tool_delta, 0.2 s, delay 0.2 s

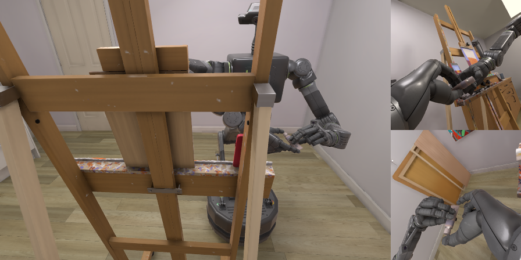R 330 357 614, 90 31 30, 21 29 -93, 60, tips 15 -4 124, 15 97 126, 6 44 68, -10 41 60, -22 40 55. L 350 360 613, -91 36 -19, 26 88 39, 6, tips 15 -36 125, 24 -58 126, 7 -56 125, -10 -43 56, -22 -42 50. Camera 1341, -1 44 90, 100 3 0

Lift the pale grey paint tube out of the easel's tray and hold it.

R500499491500500500511t500492499i500509498m500499505r500499505l500500504 L500500500500500500494t503478492i498510496m499510495r500500500l500500500
